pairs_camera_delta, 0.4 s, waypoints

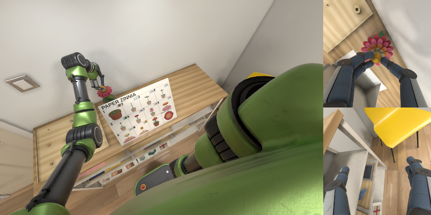R 441 140 924, 41 -22 88, 62 78 -10, 126, tips 0 -75 146, 12 74 147, -12 74 147. L -382 -138 780, -1 55 83, 16 -82 55, 14, tips 0 16 145, 12 -16 146, -12 -14 146. Base. Camera 1659, 0 -53 -85

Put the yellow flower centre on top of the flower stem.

R: position x=-1 y=+0 z=+0 rotation rx=+0.1 ry=+0.0 rz=+0.0 | L: position x=+0 y=+6 z=+9 rotation rx=+0.1 ry=+0.2 rz=-0.1 grip=-14 thumb thumb_x=+0 thumb_y=-2 thumb_z=-1 index index_x=+0 index_y=+1 index_z=+0 middle middle_x=+0 middle_y=+2 middle_z=-1 | base forward=+0 left=+1 turn_left=+0.0
